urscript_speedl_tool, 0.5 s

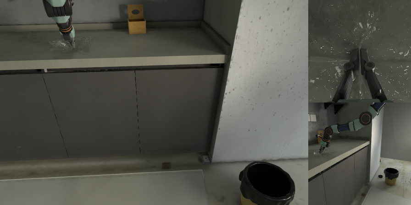R -496 414 1290, -9 85 51, 99 0 17, 3. Base. Camera 1269, -1 54 84, 100 1 0

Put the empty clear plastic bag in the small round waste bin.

speedl(in_tool([-0.004, 0.047, -0.137, -0.04, 0.00, 0.05]), a=5)
rq_move(240)
set_base([0.000, 0.000, 0.000])
